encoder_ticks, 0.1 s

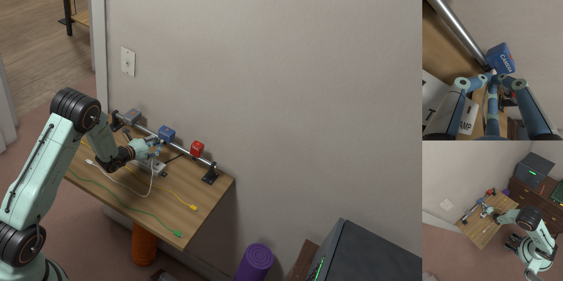R joints -6 33 122 18 -58 51, 620 -3 104, 95 -17 -28, -1 -86 51, 0, tips 0 -10 147, 3 2 144, -9 5 147. Torso joints 270. Base. Camera -295 -591 1150, 69 27 -67, 49 -85 16
1984,2421,3435,2257,1391,2631,0,0,-10,147,3,2,144,-9,5,147,270,0,0,2048

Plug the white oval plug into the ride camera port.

1983,2422,3431,2260,1394,2629,0,0,-3,144,-1,-1,142,1,-1,141,270,0,0,2048
